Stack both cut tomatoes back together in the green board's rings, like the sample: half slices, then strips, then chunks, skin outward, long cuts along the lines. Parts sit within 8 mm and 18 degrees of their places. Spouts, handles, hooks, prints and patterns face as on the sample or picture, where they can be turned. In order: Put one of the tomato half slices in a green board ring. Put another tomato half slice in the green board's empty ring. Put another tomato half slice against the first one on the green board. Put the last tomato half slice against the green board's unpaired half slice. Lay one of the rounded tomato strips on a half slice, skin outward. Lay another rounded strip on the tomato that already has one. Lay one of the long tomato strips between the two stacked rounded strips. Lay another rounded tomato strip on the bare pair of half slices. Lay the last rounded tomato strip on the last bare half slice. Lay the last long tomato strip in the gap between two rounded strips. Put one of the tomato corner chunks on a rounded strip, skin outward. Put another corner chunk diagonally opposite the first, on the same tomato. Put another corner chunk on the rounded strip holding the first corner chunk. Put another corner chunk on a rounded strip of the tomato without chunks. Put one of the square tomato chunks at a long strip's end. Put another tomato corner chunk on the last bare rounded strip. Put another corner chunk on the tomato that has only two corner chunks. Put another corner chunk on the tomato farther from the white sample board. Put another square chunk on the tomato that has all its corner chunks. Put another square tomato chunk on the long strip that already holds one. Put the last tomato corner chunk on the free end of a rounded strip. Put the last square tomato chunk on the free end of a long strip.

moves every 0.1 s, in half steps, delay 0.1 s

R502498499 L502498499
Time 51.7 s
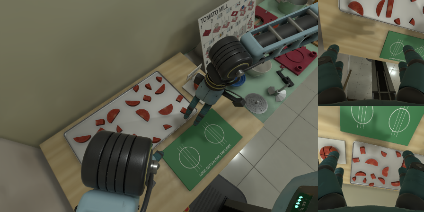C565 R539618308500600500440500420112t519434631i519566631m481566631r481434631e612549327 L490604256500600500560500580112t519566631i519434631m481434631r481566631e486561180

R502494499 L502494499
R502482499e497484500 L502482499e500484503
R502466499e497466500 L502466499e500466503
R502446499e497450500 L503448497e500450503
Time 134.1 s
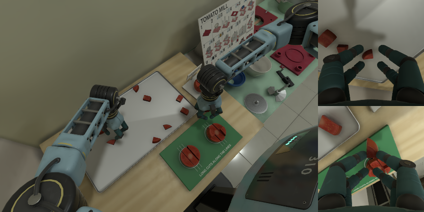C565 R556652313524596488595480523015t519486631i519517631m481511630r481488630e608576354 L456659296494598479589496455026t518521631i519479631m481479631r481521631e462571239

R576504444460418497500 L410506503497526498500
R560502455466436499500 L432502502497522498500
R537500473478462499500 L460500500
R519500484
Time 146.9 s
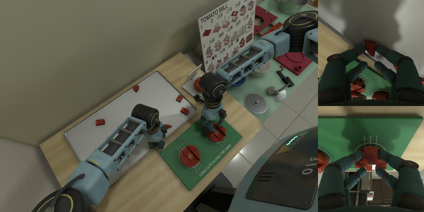C565 R560659305527591469576500565029t519478631i519522632m481518630r481482630e611582353 L504668291522597491508507599017t518517631i519483632m481486631r481514631e463583232

R510500537 L501496498t500495499m500502499
R523500532 L503492500
R527500517e524486505 L503478500
R526498499m500501500r500499500 L505460496
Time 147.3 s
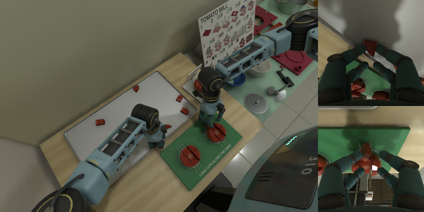C565 R561659310526591469576500565029t519477631i519523632m481521631r481479631e613581353 L504667291522597491508507599015t518515631i519484632m481488630r481512630e463582232

R522498487 L516434485500508500500
R518498479 L535414469500520500500
R516500482 L571420441502540501500
R511498488 L604440413500558503500
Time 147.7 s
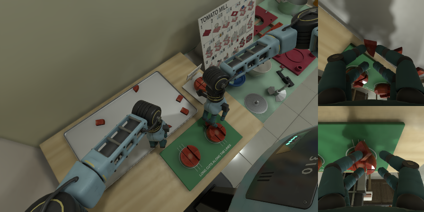C565 R564659310526591469576500565029t519477631i519523632m481522631r481478631e616580353 L505660290521597491510507599015t518515631i519484632m481488630r481512630e461579231

R502482501 L628474394499572502500
R488466509502498501500 L635500388497576500500e520516547
R471460509501488506500 L617510402497566498500
R453462503503472510500 L589510424497552498500
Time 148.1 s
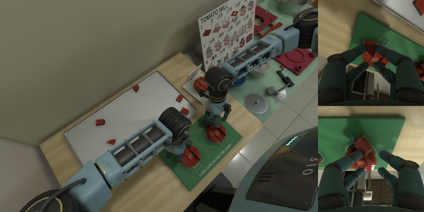C565 R565656309526592469576500565029t519477631i519523632m481522631r481478631e616579354 L524652274515598485545507589015t518515631i519484632m481488630r481512630e461578233

R419468495507446518500 L556506452497532498500
R387478488511422523500
R360498484514404525500
R347518481516394522500
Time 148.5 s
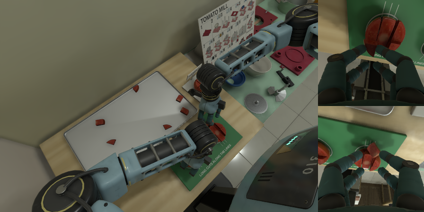C565 R554651310525594479557503582029t519477631i519523632m481522631r481478631e605578354 L536653265512597480564508576015t518515631i519484632m481488630r481512630e465581240

R344538482515390516500
R351550482517394510500
R376544486515410506500
R404530489514430505500 L501500498501502498500
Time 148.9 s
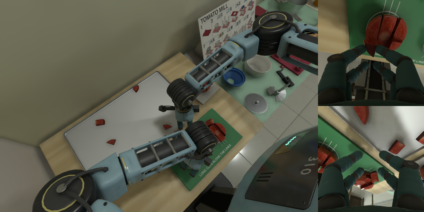C565 R532655308523597498507500600029t519477631i519523632m481522631r481478631e579579344 L536653264512597480565508576015t518515631i519484632m481488630r481512630e465581240

R442516492509456504500
R472508497506476502500
hold
R500500500
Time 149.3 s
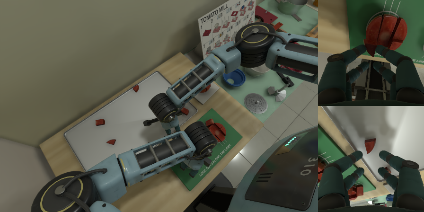C565 R516660307519597513469493595029t519477631i519523632m481522631r481478631e568580335 L536653264513597480566507575015t518515631i519484632m481488630r481512630e465581239

hold
hold
R503516500499502502500t500503499i500495498m500497499r500503499 L504510498
R504532501499504502500t500504499i500494498m500496499r500504499 L505522496
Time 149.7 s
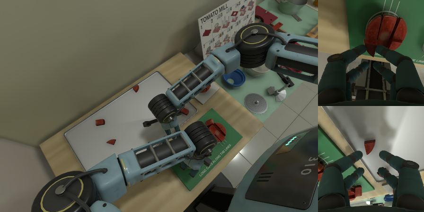C565 R516660307519597514468493594029t519477631i519523632m481522631r481478631e567580335 L536653264513597480566507575015t518515631i519484632m481488630r481512630e465581239

R506538499t500502500i500496499m500498500r500502500 L504528498499498502500
R504534501t500502500i500496500m500497500r500503500 L503526500
R504524501500502500500t500499501i500502501m500501501r500498501 L501520498
R503516500t500499500i500503501 L501514498502500501500
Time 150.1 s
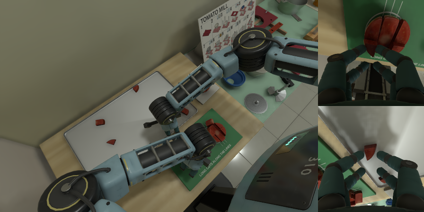C565 R516666307519597513469493595021t519481631i519517630m481519630r481481630e568582333 L536658264513597480565507576015t518515631i519484632m481488630r481512630e466583240

hold
Rr500499500
Rm500501500
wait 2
Rt500504500i500495500m500495500r500504500 Lt500498499i500503499
R503500500500498500500 Lt500499500i500499500
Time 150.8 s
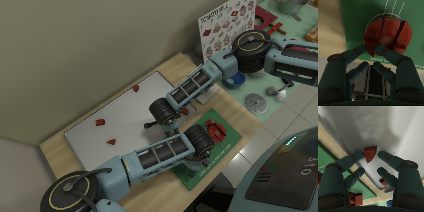C565 R516668307519597513470493595025t519479631i519521631m481520631r481479631e568583333 L536659264512597480565507576015t518515631i519484632m481488630r481512630e466583240

Rt500504500i500495500r500504500 Lt500502500i500498500m500498500r500502500
Rt500504500i500495500m500495500r500504500 Lt500505500i500496500m500495500r500505500
Rt500502500i500499500m500495500r500504500 L503496500t500507500i500495500m500493501r500507501
Rt500499500r500504500 L503492500t500505500i500497500m500493501r500507501
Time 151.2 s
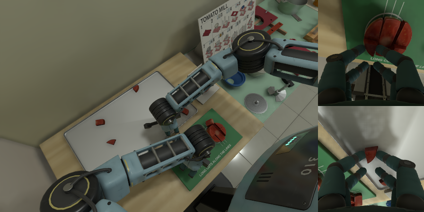C565 R516668307519597513469493595017t519483631i519516631m481516631r481483631e568583333 L536659264512597480565507576019t518517631i519482632m481487630r481513630e466583240

Rt500501500i500496499m500499500r500501500 L503476500t500502500m500495501r500505501
Rt500504499i500493498m500497499r500503499 L501462498i500500499
R501496498i500494498 L501464498m500498500r500502500
R501492498i500494498 L502476497
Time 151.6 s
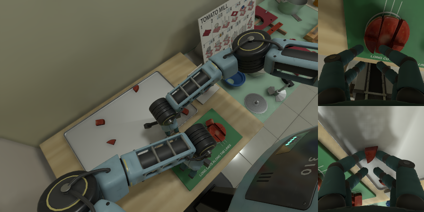C565 R516668307519597513469493595016t519483631i519516631m481512631r481486631e568583333 L536656264512597481565507576026t518521631i519479632m481481631r481519631e465582240

R501478498m500498499 L503488500m500499500
R507462500 L500484500500498500500
R530440503499490502500 L487438498499492502500
R564428505496476502500 L469388495499486504500
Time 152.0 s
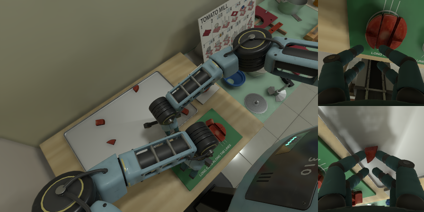C565 R516665307519597513469493595015t519484631i519515631m481510630r481488630e568582334 L536653264512597480565507576026t518521631i519479631m481480631r481520631e465581239

R609428504495454504500 L440358493501474508500
R648438502492434504500 L416358493502464511500
R661456495490418503500 L401376499502454514500
R652470486490410503500 L397400508504450515500e475432407
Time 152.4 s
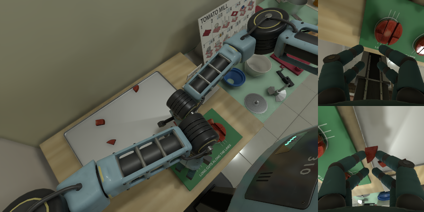C565 R530654308513598514450494586015t519484631i519515631m481509630r481488630e579574345 L527633264511598483555508583026t518521631i519479631m481480631r481521631e459570231

R623484472493406502500 L402432522504446515500e483446423
R593494459496404502500 L407464535505446514500e492468444
R552502446499402502500 L419504549505444514500
R518508436500402503500 L426538562508444513500
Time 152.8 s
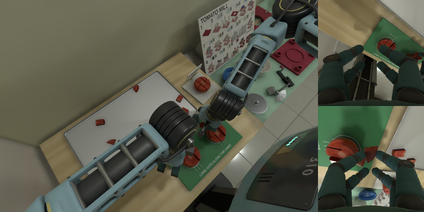C565 R551650304503599515414495550015t519484631i519515631m481509630r481488630e593568353 L511620267508599488528509596026t518521631i519479631m481480631r481521631e455560217

R479510425503402502500 L439566576508444513500
R445512412508404503500 L449580586509446512500
R410512403509406504500 L461578596509446512500
R387510397509412504500 L472570599510450510500
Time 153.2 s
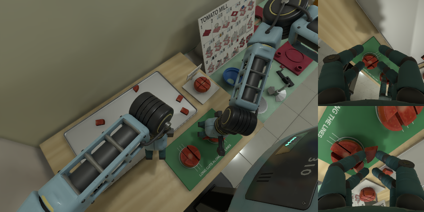C565 R550652293493599515400493497015t519484631i519515631m481509630r481488630e583568349 L500628279505600494496507600026t518521631i519479631m481480631r481521631e455563219

R386504406509426504500 L482548591510458507500
R399502421508444503500 L491528576508468506500
R434498448505466504500 L499512549506480505500
R466498472
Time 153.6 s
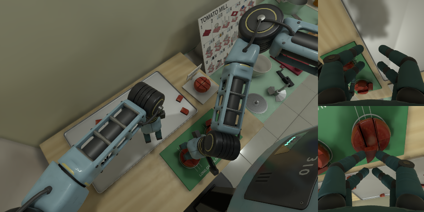C565 R532653278484597516412493454015t519484631i519515631m481509630r481488630e564569335 L495637294502600498471502596026t518521631i519479631m481480631r481521631e458568230

R490498490499494502500 L504502511
hold
hold
hold
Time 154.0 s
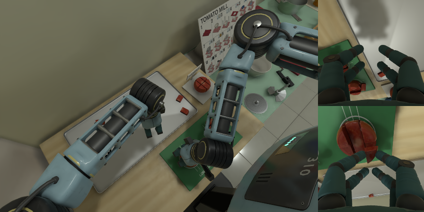C565 R527653275482597515415493447015t519484631i519515631m481509630r481488630e561569331 L495638297500600500467500594026t518521631i519479631m481480631r481521631e459569232

hold
hold
R503500502 L506498499
hold
L504498501
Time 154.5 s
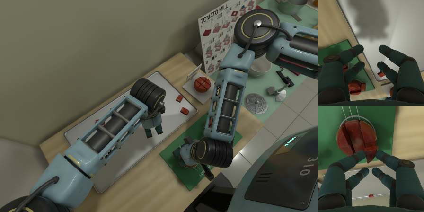C565 R527653275482597515415493447015t519484631i519515631m481509630r481488630e561569332 L496638297500600500467500594026t518521631i519479631m481480631r481521631e459569232

hold
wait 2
R502510497
R502520497
R502526497
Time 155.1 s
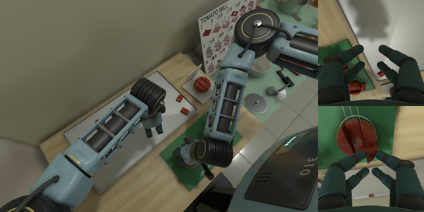C565 R527654275482597515415493447015t519484631i519515631m481509630r481488630e561569332 L496638297500600500467500594026t518521631i519479631m481480631r481521631e459569232

R501526498
R501520498
R503514500
R503508500
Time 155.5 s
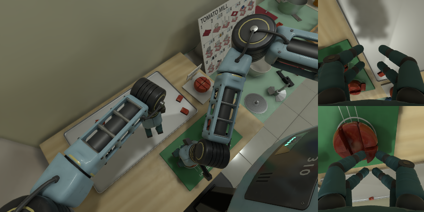C565 R527658275482597515415493447015t519484631i519515631m481509630r481488630e561571331 L496638297500600500467500594026t518521631i519479631m481480631r481521631e459569232

hold
hold
hold
Rt500503499i500496499 L498498499501500498500
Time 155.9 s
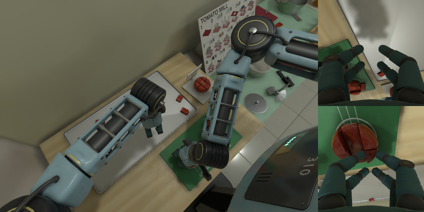C565 R527659275482597515415493447015t519484631i519515631m481509630r481488630e561572330 L496638297500600500467500594026t518521631i519479631m481480631r481521631e459569232

Rt500501500i500499500 L492498497500502497500
Rt500499500i500501500m500501500r500499500 L485498494501506496500
Rt500496500i500503500m500504500r500496500 L476500492500510493500
R503496500t500494500i500505500m500506500r500494500 L470500490500512490500
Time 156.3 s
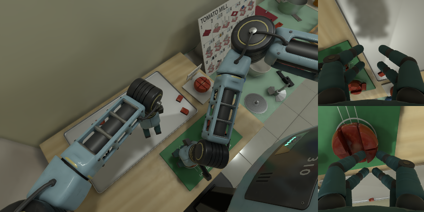C565 R527659275482597515415493447017t519483631i519517632m481510630r481488630e561572330 L494638297502600500469501595026t518521631i519479631m481480631r481521631e458569231

R503490500t500492500i500507500m500512501r500490501 L466500489501514488500
R503476500t500495500i500506499 L464500488501514488500
R503462500500502500500t500498500m500508501r500494501 L466498489503514490500
R505456506497512500500m500505501 L466498489503514490500
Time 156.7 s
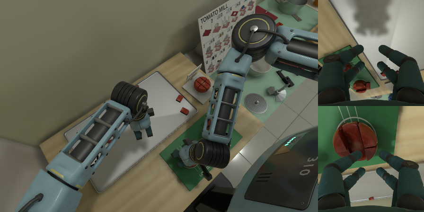C565 R527657275482597515415493447031t519476631i519523631m481520630r481480631e561571331 L488638295509600500476502597026t518521631i519479631m481480631r481521631e457569226

R505460516494528501500r500498500 L464498491503512490500
R511470533487552500500 L464498491501512488500
R516478546483572500500 L464500491501514488500e497494480
R519486559478590499500i500499500r500499500 L466506489503514490500
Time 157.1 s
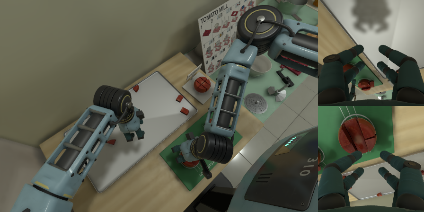C565 R528651278485598514407491464032t519476631i519524631m481523631r481477631e563568334 L482638294515599501484502599026t518521631i519479631m481480631r481521631e456569221

R520492564478600496500 L466512489503514490500
R520498567481606496500 L466520489503514490500
R520500567483608493500 L464528488503512490500
R520502567484608491500 L464536488504512488500
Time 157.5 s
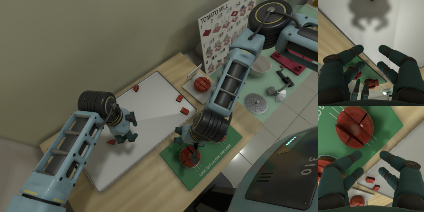C565 R531650288493599508402491520031t519476631i519523631m481523631r481477631e574570343 L476641292522598500492501600026t518521631i519479631m481480631r481521631e456569218

R520506567487608490500 L463542490504512488500
R520514567488608489500 L464546491506514489500
R520522567492608487500 L464548491504514491500
R520530567494608485500 L466548489504514491500
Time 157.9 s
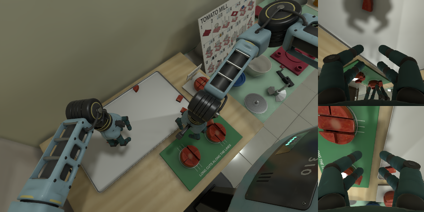C565 R534651299502600501432500574031t519476631i519523631m481523631r481477631e584573349 L470648290529596501499500600026t518521631i519479631m481480631r481521631e456572217

R520534567496608485500 L466546489504512491500
R520536567499606482500 L464542488506512489500
R520534567501606481500 L466538489506512489500
R520530564504602478500 L466532489506512489500
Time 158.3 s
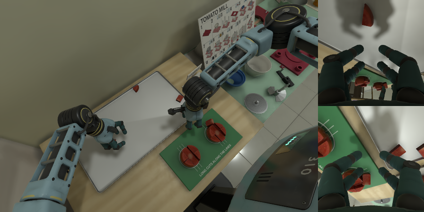C565 R537657310511599495488507599031t519476631i519523631m481523631r481477631e592577351 L464655289535594501507497600026t518521631i519479631m481480631r481521631e457575218

R519524559505598479500 L468524489504512491500
R516516552506582482500 L474516491505510494500
R513510540505564486500 L480508493504508495500
R509504524504538491500 L488502496502504497500
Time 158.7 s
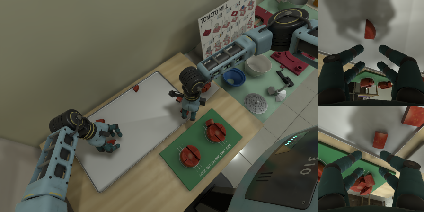C565 R539660320518598489540503592031t519476631i519523631m481523631r481477631e596580351 L458659287540592501513494599026t518521631i519479631m481480631r481521631e458578220

hold
R503500502501506498500
hold
hold
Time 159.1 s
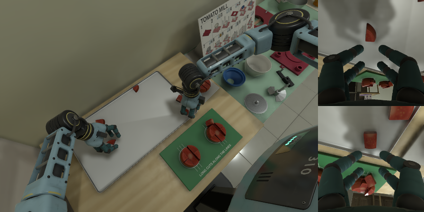C565 R540661322520597488551500586031t519476631i519523631m481523631r481477631e597580351 L457660287541591501514493599026t518521631i519479631m481480631r481521631e459579220

L506516499
L507530500500498500500
L506538499
L504534501
L503524500
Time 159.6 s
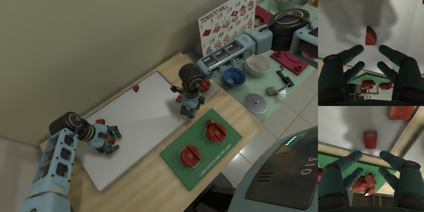C565 R540661322520597488551500586031t519476631i519523631m481523631r481477631e597580351 L458663287542591501513493599026t518521631i519479631m481480631r481521631e459581221

L503516500
R503498500
hold
hold
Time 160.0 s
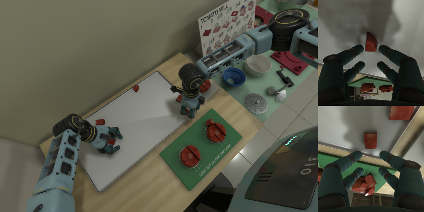C565 R540661322520597488551500586031t519476631i519523631m481523631r481477631e597580351 L458667287542591501513493599026t518521631i519479631m481480631r481521631e460582223

hold
Lt500494499i500504500m500504500r500496500
L503498500502498501500
Lt500495500i500504500m500504500r500496500
Lt500496500i500504500m500504500r500496500
Lt500498500i500500501m500504500r500496500
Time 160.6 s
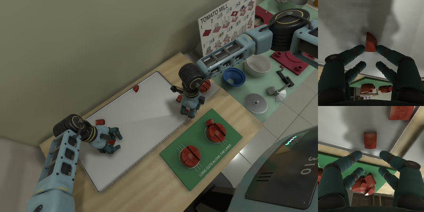C565 R540661322520597488551500586031t519476631i519523631m481523631r481477631e597580351 L458667288541591502513492599018t518516631i519482631m481483631r481517631e460582222

Lt500501500m500504500r500496500
Lt500499500i500503499m500501500r500499500
Lt500497499i500506498m500503499r500497499
L501496498t500496499m500502499r500498499
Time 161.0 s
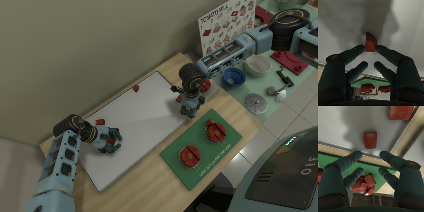C565 R540661322520597488551500586031t519476631i519523631m481523631r481477631e597580351 L458667288541591502512492599018t518516631i519482631m481487631r481514631e460582222

L501490498t500496499
L501476498
L507462498
L524442495500504500500
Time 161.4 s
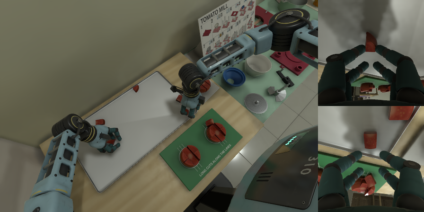C565 R540661322520597488551500586031t519476631i519523631m481523631r481477631e597580351 L458665288541591502512492599016t518515631i519483631m481488630r481512630e460582222

L548428493499510502500
L588426488499518502500
L628436485499526502500
L659454481500532500500e494480488
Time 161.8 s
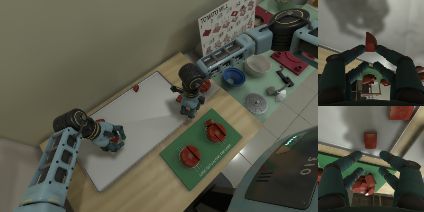C565 R540661322520597488551500586031t519476631i519523631m481523631r481477631e597580351 L466654286540592500518492598016t518515631i519483631m481488630r481512630e458577217

L675470478500534500500
L682486476500536500500
L687498476498536499500
L688506475498538499500
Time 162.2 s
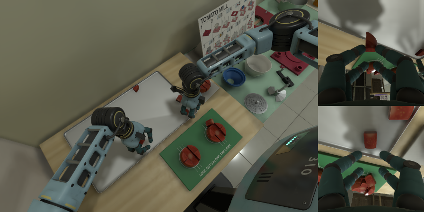C565 R540661322520597488551500586031t519476631i519523631m481523631r481477631e597580351 L494650283538592492537493593016t518515631i519483631m481488630r481512630e457575216

L685510475500538497500
L681512474500536497500
L671510477498534496500
L644508480498530496500
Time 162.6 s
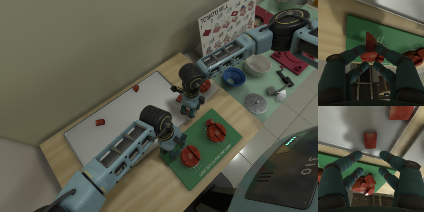C565 R540661322520597488551500586031t519476631i519523631m481523631r481477631e597580351 L523652279536592484555493583016t518515631i519483631m481488630r481512630e460580227

L613504484500524497500
L570502490
hold
hold
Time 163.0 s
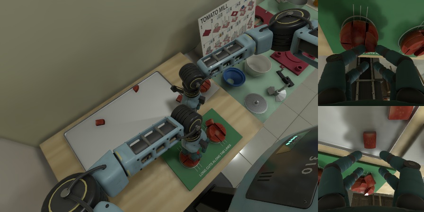C565 R540661322520597488551500586031t519476631i519523631m481523631r481477631e597580351 L541652277534592479565493576016t518515631i519483631m481488630r481512630e466585239

L502498497501500498500
hold
hold
R500516497 L501512498
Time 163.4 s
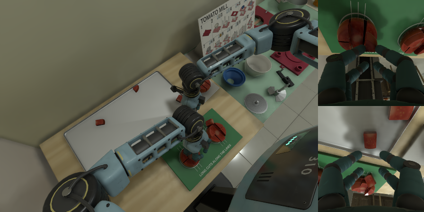C565 R540661322520597488551500586031t519476631i519523631m481523631r481477631e597580351 L541652277535591479565493575016t518515631i519483631m481488630r481512630e467585239

R500530497502498501500 L502524497
R500538497 L502530497
R500534497 L501528498
R500526497 L501522498
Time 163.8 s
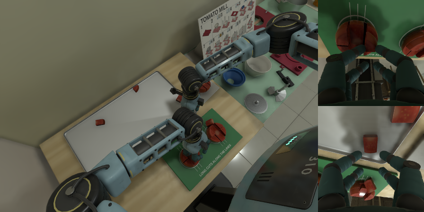C565 R540665322520597489550500586031t519476631i519523631m481523631r481477631e596582350 L542656277535591479565493575016t518515631i519483631m481488630r481512630e467587239

R501516498 L501514498
L501508498500500500500
hold
R501500498
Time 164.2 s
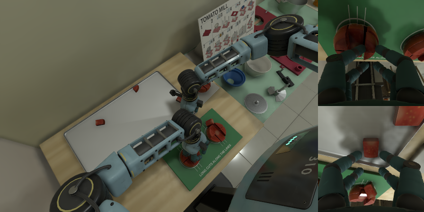C565 R540668322519597489550500586031t519476631i519523631m481523631r481477631e596583350 L542658277535591479565493575016t518515631i519483631m481488630r481512630e468588239

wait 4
R500498497
L500498497
hold
hold
